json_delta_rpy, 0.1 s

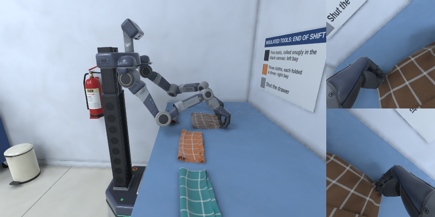R 637 -112 836, 1 3 -100, 100 -5 1, 0, tips 15 39 126, 22 51 126, 4 48 126, -13 47 121, -27 49 109. L 646 111 836, 0 -4 -100, -100 5 -1, 0, tips 16 -38 126, 22 -52 126, 4 -51 126, -13 -47 122, -27 -49 109. Base. Camera 389 -1168 1282, -12 95 -30, 99 11 -4

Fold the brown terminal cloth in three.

{"right": {"position": {"x": -0.1, "y": 0.1, "z": 0.6}, "thumb": {"thumb_x": 0.5, "thumb_y": 4.5, "thumb_z": -1.9}, "index": {"index_x": -0.2, "index_y": -2.2, "index_z": -1.2}, "middle": {"middle_x": 0.0, "middle_y": -1.0, "middle_z": -0.5}}, "left": {"position": {"x": -0.2, "y": -0.2, "z": 0.8}, "thumb": {"thumb_x": 0.6, "thumb_y": -3.0, "thumb_z": -1.6}, "index": {"index_x": -0.4, "index_y": 1.9, "index_z": -0.8}, "middle": {"middle_x": -0.2, "middle_y": -0.3, "middle_z": -1.1}}}
